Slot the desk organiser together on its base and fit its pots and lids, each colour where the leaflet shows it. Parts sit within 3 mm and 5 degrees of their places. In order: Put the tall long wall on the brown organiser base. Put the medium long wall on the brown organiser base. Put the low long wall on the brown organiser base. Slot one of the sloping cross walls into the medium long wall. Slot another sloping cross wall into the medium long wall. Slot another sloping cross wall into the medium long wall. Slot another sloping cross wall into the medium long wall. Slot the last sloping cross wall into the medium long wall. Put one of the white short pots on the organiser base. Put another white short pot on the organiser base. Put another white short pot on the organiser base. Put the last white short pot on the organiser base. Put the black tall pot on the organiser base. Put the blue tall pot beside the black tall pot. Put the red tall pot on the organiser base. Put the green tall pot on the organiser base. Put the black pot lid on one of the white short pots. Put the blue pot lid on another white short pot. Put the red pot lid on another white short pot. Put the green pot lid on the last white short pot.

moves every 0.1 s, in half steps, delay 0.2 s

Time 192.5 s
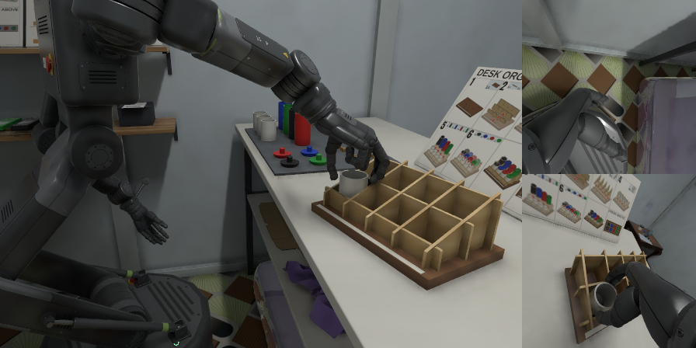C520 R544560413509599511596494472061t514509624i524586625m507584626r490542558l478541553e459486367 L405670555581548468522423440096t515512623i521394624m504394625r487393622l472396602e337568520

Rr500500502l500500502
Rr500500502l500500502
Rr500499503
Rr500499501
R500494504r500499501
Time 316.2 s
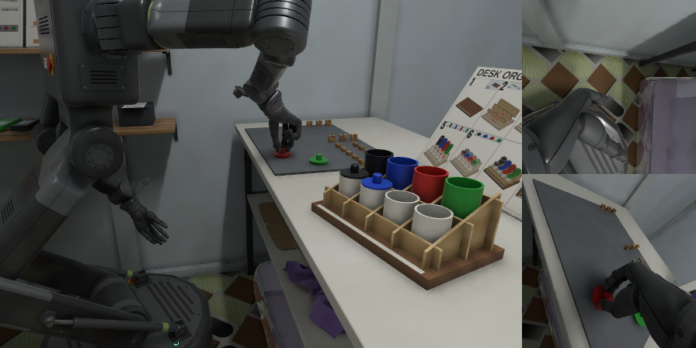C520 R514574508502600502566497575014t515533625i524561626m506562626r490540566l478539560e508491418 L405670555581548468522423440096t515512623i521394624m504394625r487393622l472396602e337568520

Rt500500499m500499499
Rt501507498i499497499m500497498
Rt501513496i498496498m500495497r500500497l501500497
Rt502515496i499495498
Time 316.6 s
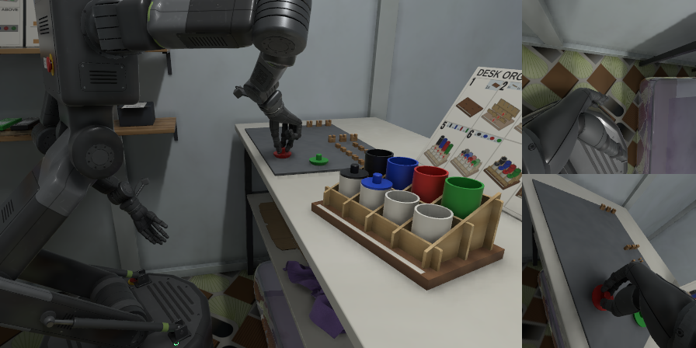C520 R514574508502600502566497575010t515533625i524557626m506559626r490540566l478539560e508491418 L405670555581548468522423440096t515512623i521394624m504394625r487393622l472396602e337568520

Rt501511497i499496498r500500497
Ri499495498r500500497l501500497
R501496502
R500478500r500500497
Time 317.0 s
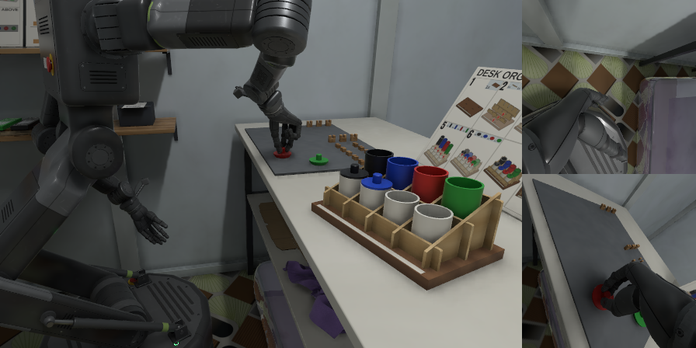C520 R514574508502600502566497575008t515535625i524558626m507559626r491540563l479539557e508491418 L405670555581548468522423440096t515512623i521394624m504394625r487393622l472396602e337568520

R498462501t501511497r500500497l500500498
R499468503
R501486502499500498500t501512496i499494498r499501497l500501498
hold
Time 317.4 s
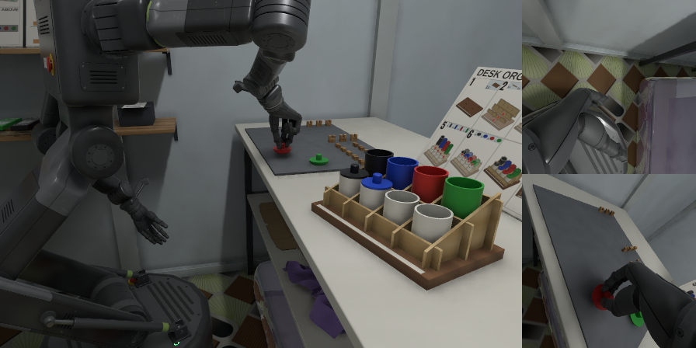C520 R514569508502600503566497575008t515535625i524558626m507559626r491540559l479539554e508490417 L405670555581548468522423440096t515512623i521394624m504394625r487393622l472396602e337568520

Rm499494498l500501499
Rr500501499l500501499
Rm499494497
Rt502512496r500502499l500501499
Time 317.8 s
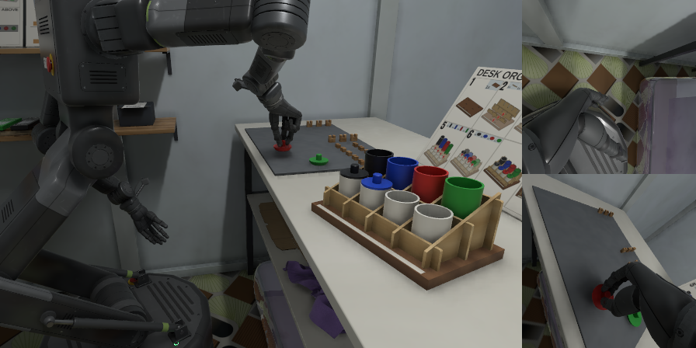C520 R514568508503600502566497575007t515536625i524558626m506559626r490541557l479541552e508489416 L405670555581548468522423440096t515512623i521394624m504394625r487393622l472396602e337568520

Ri498493498
Rt502513496
Ri498493497
hold
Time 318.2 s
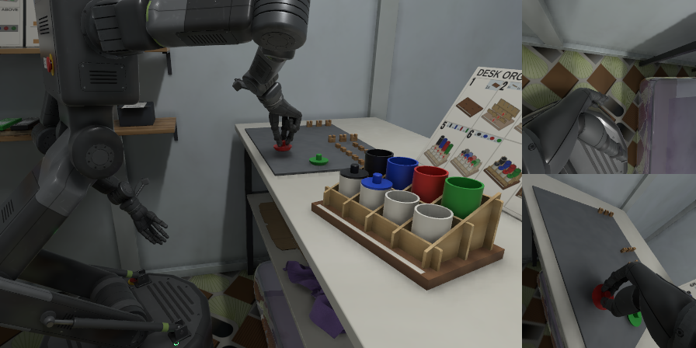C520 R514569508503600502566497575007t515536624i524558626m506558625r490542556l478542551e508489416 L405670555581548468522423440096t515512623i521394624m504394625r487393622l472396602e337568520

Rt501513496
hold
R507494486500506500500e495494489
R522486462500516500500e485492463
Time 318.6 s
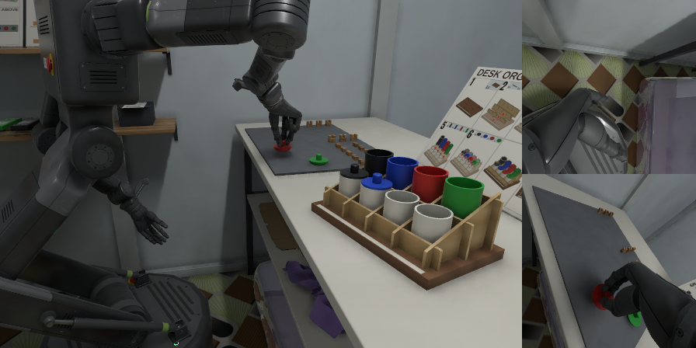C520 R514569508503600502566497575007t515536624i524558625m506558625r490542556l478542551e508489417 L405670555581548468522423440096t515512623i521394624m504394625r487393622l472396602e337568520

R541474431500526500500e471492430
R555466407500534500500e455504410
R562462393500538500500e444510400
R563460391500540500500
